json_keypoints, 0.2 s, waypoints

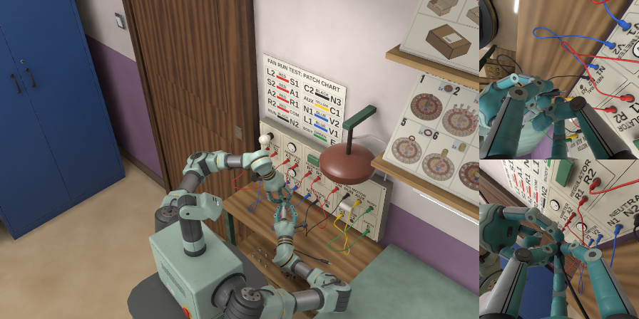R 527 172 188, 62 73 29, 27 15 -95, 6, tips 0 -11 146, 9 6 146, -10 6 146. L 540 196 205, 36 -14 -92, 55 83 9, 28, tips 0 -28 100, 18 -9 146, -17 -9 147. Base. Camera -363 -879 1551, 43 65 -63, 80 -59 -7
{"right": {"points": [452.7, 84.3, 153.3, 523.2, 169.9, 200.8, 530.2, 174.0, 175.8], "thumb": [0.0, -11.0, 146.3], "index": [9.4, 5.5, 146.3], "middle": [-9.7, 6.1, 146.3]}, "left": {"points": [496.9, 212.2, 315.6, 553.3, 215.9, 207.0, 526.9, 175.6, 202.7], "thumb": [0.0, -27.6, 100.4], "index": [17.5, -8.7, 146.5], "middle": [-17.1, -9.3, 146.6]}, "base": [0.0, 0.0, 0.000]}

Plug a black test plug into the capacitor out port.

{"right": {"points": [452.6, 84.4, 153.5, 523.5, 170.3, 199.6, 529.8, 173.9, 177.4], "thumb": [0.0, 5.4, 137.5], "index": [-9.7, -5.7, 133.5], "middle": [10.8, -6.3, 132.4]}, "left": {"points": [505.4, 229.1, 334.1, 560.9, 230.0, 225.1, 533.6, 190.6, 221.4], "thumb": [0.0, -28.6, 101.4], "index": [16.9, -9.1, 146.5], "middle": [-17.1, -9.0, 146.8]}, "base": [0.0, -0.2, -0.001]}
